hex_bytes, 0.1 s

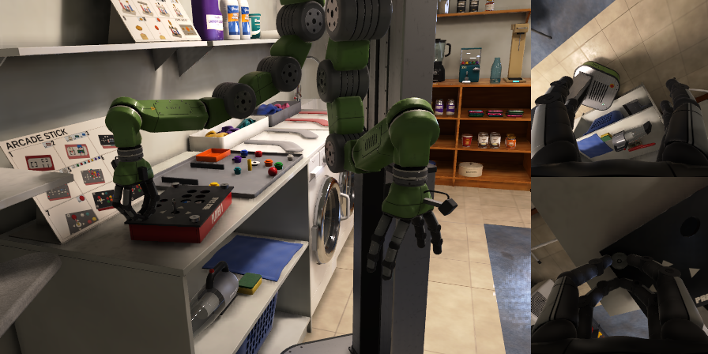R -340 406 1044, 0 100 1, 66 -1 75, 18, tips 19 -17 146, 18 17 146, -18 5 142, -18 -5 142. L 247 402 758, 0 100 0, -81 0 -58, 126, tips 18 74 147, 18 -74 147, -18 -74 147, -18 74 147. Base. Camera 477, -1 29 96, 100 5 0

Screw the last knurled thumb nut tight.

8087CE8017EC7F2ABBF92800800800800800800800800800800800800800800800800800800000800800800800800800800800800800800800800800800
